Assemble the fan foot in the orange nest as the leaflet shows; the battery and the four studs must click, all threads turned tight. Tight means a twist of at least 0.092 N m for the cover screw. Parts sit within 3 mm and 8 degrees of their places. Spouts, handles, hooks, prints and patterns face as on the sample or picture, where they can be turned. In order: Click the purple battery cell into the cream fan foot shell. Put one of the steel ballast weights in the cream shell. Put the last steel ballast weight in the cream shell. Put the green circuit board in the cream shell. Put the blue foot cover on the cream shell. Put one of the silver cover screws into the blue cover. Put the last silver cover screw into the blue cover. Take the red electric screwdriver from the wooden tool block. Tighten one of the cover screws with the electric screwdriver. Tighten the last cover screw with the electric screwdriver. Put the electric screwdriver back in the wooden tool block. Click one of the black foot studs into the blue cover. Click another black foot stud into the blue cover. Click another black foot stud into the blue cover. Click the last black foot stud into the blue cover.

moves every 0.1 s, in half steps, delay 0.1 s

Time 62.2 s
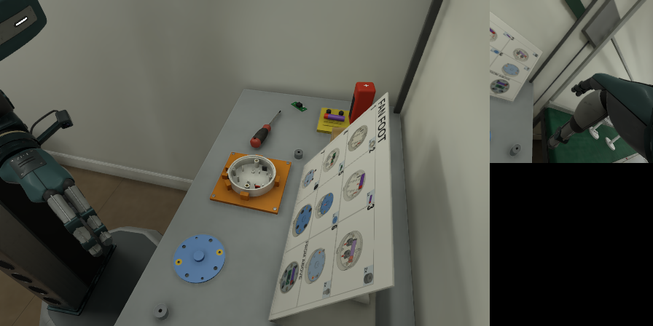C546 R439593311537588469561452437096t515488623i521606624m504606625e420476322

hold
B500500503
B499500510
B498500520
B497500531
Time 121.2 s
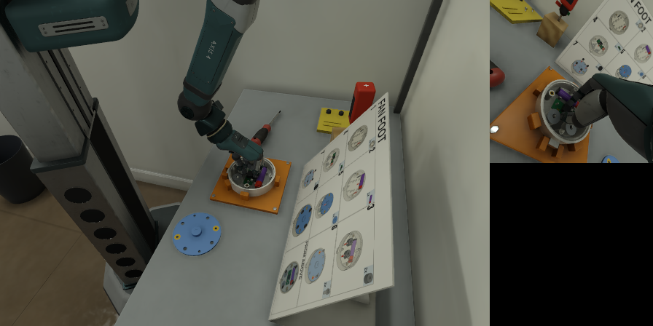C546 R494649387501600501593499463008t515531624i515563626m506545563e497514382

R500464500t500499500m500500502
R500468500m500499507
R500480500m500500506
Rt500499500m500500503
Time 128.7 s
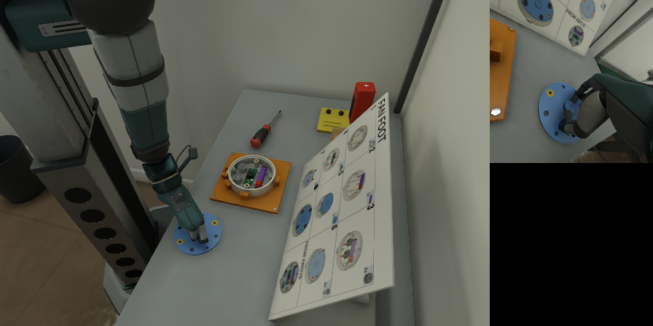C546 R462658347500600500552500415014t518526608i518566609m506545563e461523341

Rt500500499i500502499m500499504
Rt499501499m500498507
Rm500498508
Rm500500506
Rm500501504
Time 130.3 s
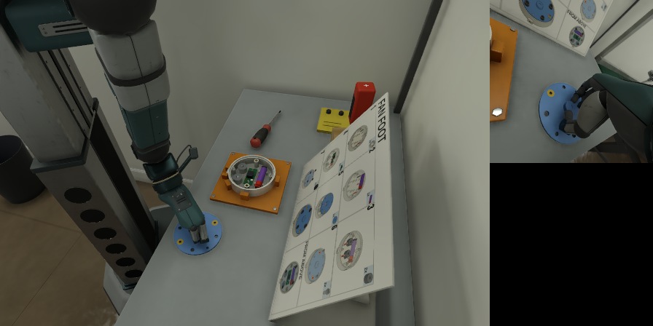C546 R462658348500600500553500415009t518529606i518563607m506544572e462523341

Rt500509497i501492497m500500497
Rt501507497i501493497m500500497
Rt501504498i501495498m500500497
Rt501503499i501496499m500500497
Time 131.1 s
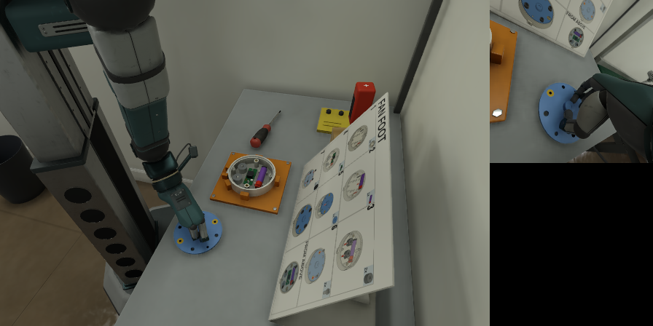C546 R462654348500600500553500415009t518530607i518563608m506544565e462520341

R524420528499484502500t500504498m500501499
R548424555500472503500t500505498i501495498m500501499
R569442580500460503500t500506497i501494497
R582464596499450502500t500507497i501493497
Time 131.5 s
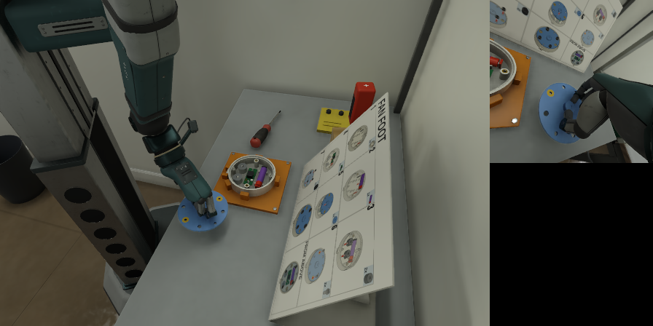C546 R471640357498600499568500427009t518530607i518563608m506545563e473506349

R588482601499446502500i502492497
R588500601499448502500t501508496i502491496
R585512596499450502500
R572524583499458502500t501509496
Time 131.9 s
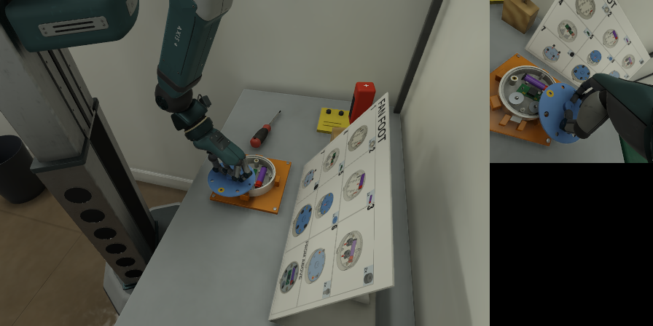C546 R487638377497600496590501456009t518530606i518563608m506545563e491504371

R556530567500468500500
R536532545500480500500
R518532525500490500500
R508520509
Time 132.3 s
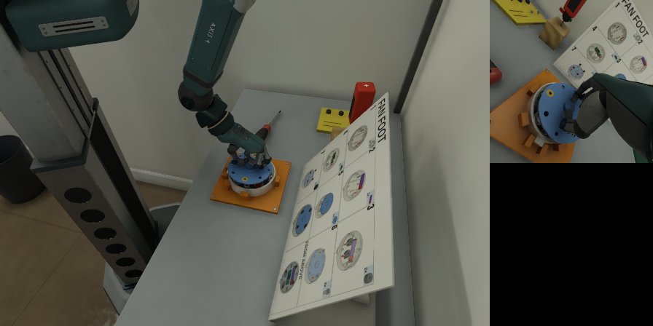C546 R495645386497600495596501471009t518530607i518563608m506545563e497509382

Rt501506498i501493497m500500499
R502500501t500504499i500495498
hold
Rt500504498m500500501
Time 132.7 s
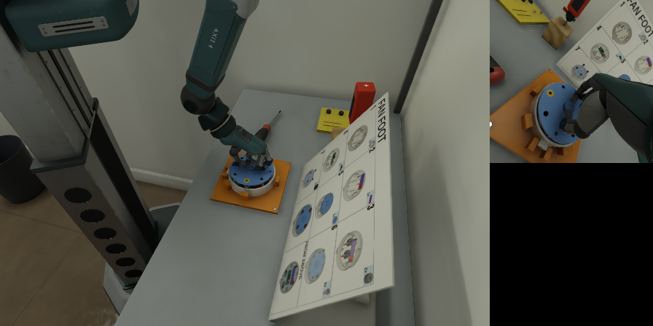C546 R496646386498600495596501471009t518530607i518563608m506545562e497510383

hold
hold
hold
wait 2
R498506499
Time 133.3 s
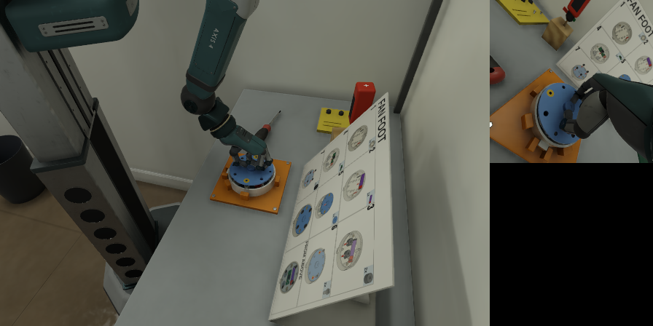C546 R496646386498600495596501471009t518530607i518563608m506545563e497510383

R500510497500500503500
R500512497
R501510498i500496498
Rt500501500i500499500
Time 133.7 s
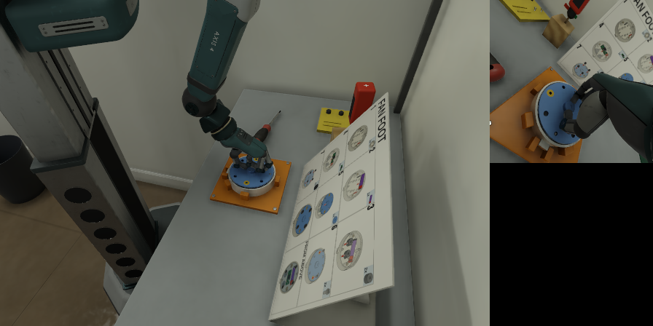C546 R496648386496600495596502471009t518530607i518563608m506545563e497511382

Rt500499500i500501500
Rt500496501i500503500
Ri500503500
Rt500497500
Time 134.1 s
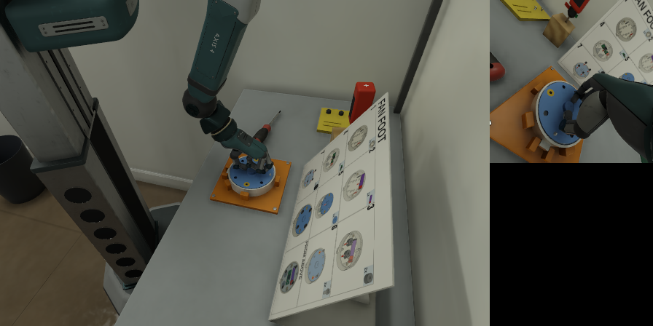C546 R496648386496600495596502471013t518527608i518566608m506545563e497512382

Rt500500499i500502500m500499504
Ri500501499m500499507
Rm500499507
Rm500500506
